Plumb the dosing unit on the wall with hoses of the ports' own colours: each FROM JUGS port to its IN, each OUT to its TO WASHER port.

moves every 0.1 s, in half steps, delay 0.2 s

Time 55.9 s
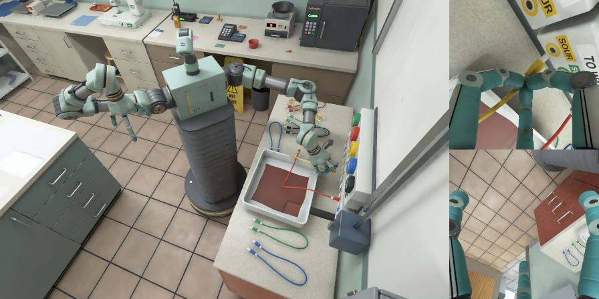C552 R389672422500600500598500481142t500418647i571541647m429541647e330649432 L607756407554580474572440465004t500512630i510497632m493499633e585700492

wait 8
L504498501
L507498498
L512498495
L514498494
L516498494
L516496494
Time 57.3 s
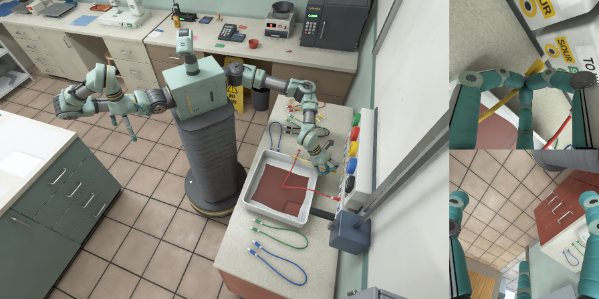C552 R389672422500600500598500481142t500418647i571541647m429541647e330649432 L608756406554580474572440465004t500512630i510497632m493499633e585700491

L516496496
L514496496
L511496497
L511496497i493502497m507502496
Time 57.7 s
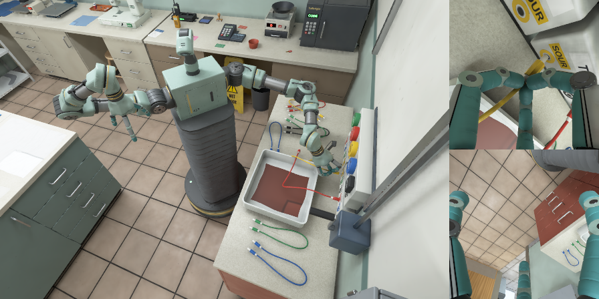C552 R389672422500600500598500481142t500418647i571541647m429541647e330649432 L611756405554580474572440465004t500512630i510497632m493499633e585700490

Lt500499500i493502496m508503495
Lt500498500i492503496m509503495
Li491504495m510504494
Lt500498499i490504494m511505493
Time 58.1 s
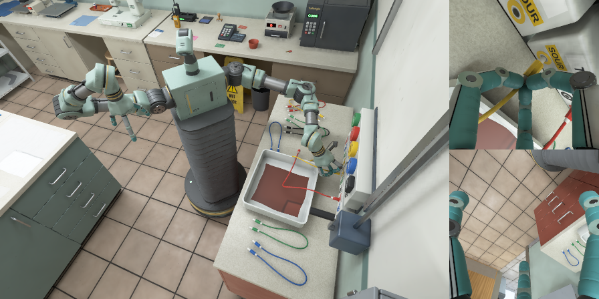C552 R389672423500600500598500481142t500418647i571541647m429541647e330649432 L611756404554580474572440464004t500512630i510496632m493497633e584700490

Lt500497499i489505493m512505492
Li488506492m512506491
L512498503497500495500t500497499m513506491
L518498503494500486500t500497498i487507491m514507490
L524498503490500478500
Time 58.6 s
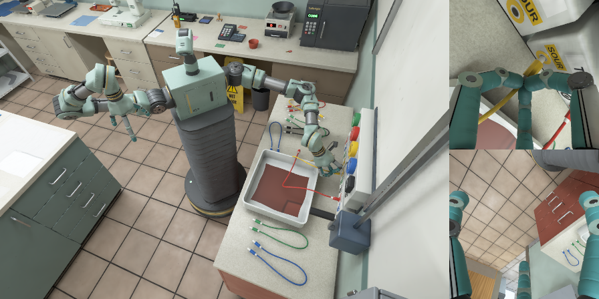C552 R389672422500600500598500481142t500418647i571541647m429541647e330649432 L611756404554580474572440464003t500509629i510496633m493497633e584700489

L529498502488498471500
L529496500489498474500
L535494502492498477500
L540494499i487507491
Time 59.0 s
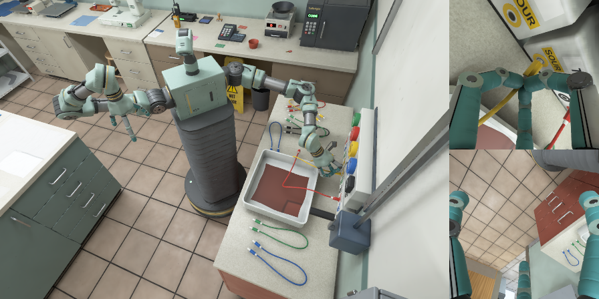C552 R389672422500600500598500481142t500418647i571541647m429541647e330649432 L613756404561574471566433467002t500509629i509495633m493497633e585702491

L546494499496498491500t500498499
L546496499
L541494502
hold
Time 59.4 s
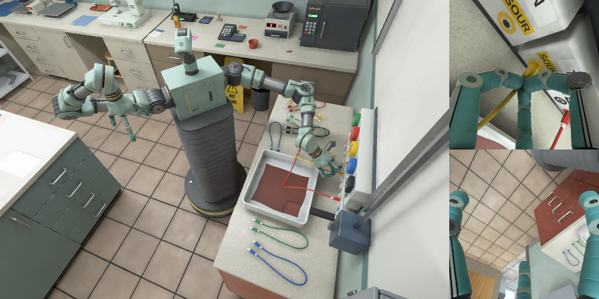C552 R388672423501600500598499481142t500418647i571541647m429541647e330649431 L615756403567568468560426469002t500508628i509494632m492496633e584703491

hold
hold
L527498502
L516498503
L514498502
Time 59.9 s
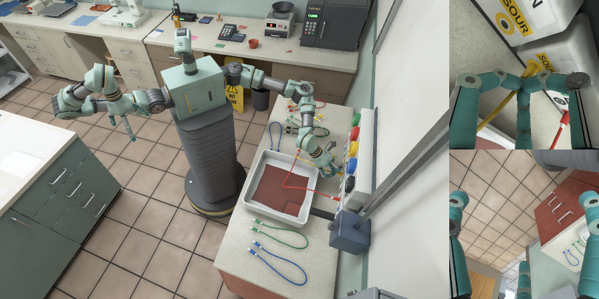C552 R388672423501600500598499481142t500418647i571541647m429541647e330649431 L615755403566567468560426469003t500507628i509493632m492494633e584703491

L514498502
hold
hold
L501498502500500500500
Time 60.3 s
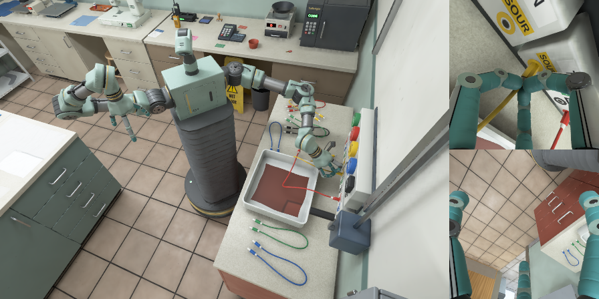C552 R389672422500600500598500481142t500418647i571541647m429541647e331649431 L615756404567567468559426469003t500507628i509494632m492495633e584704491

hold
hold
hold
hold
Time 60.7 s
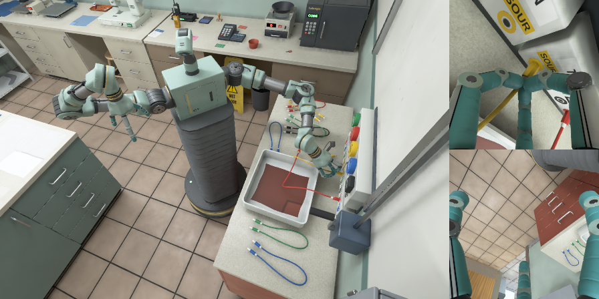C552 R389672422500600500598500481142t500418647i571541647m429541647e330649431 L614756404567567468559426469002t500508629i509495633m492497633e584704491

L499498504
L492498506
L492498506
hold
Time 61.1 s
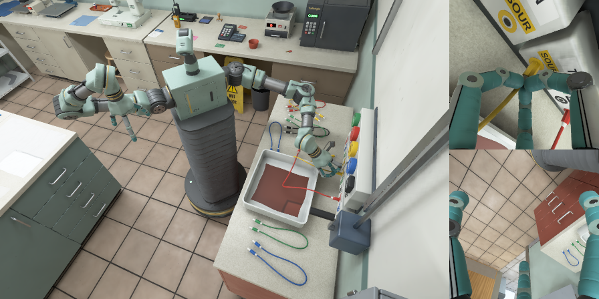C552 R389672422500600500598500481142t500418647i571541647m429541647e330649432 L614756404567567468559426469002t500509629i509496633m493498634e585703491

L494496505t500496498i486505491m515505490
hold
Lm515505489
Li487504491m515504490
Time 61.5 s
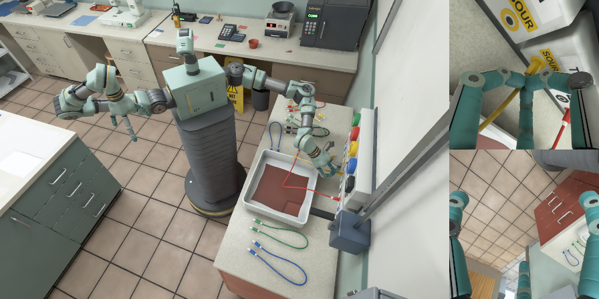C552 R390672422500600500598500481142t500418647i571541647m429541647e330649432 L613756404567567468559426469002t500510630i509498633m492499634e585704492

Lt500495497i486504490m515505489
L499496502i487504490
Lt500496498i489503492m513504491
Lt500501499i495500495m506500494
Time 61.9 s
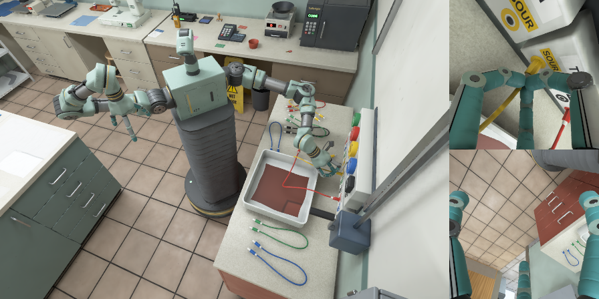C552 R389672422500600500598500481142t500418647i571541647m429541647e330649432 L613756404567567468559426469002t500510631i509499634m492500634e585704492

Lt500507501i504494498m495494497
Lt500511502i509491499m490491498
Li509491500m489490499
Li508494501m492493501
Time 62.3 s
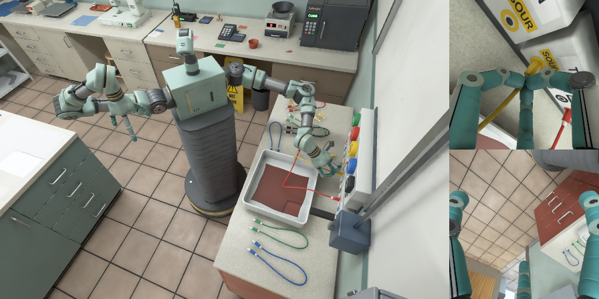C552 R389672422500600500598500481142t500418647i571541647m429541647e330649432 L613756404567567468559426469007t500514631i511496632m490497632e585703492

L499498502i503498500m497497501
hold
hold
L501498502
hold
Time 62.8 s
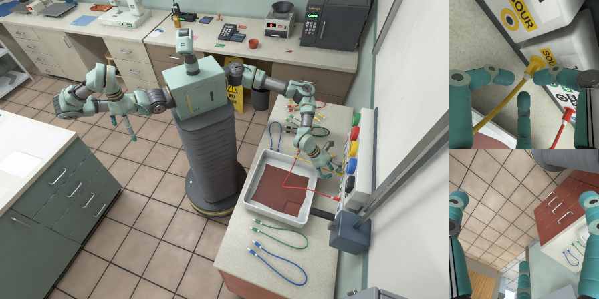C552 R389672422500600500598500481142t500418647i571541647m429541647e330649432 L613756404567567468559426469027t500521633i519489632m482489633e585704492

L504496501
hold
L499492502
L494488505
L487480509
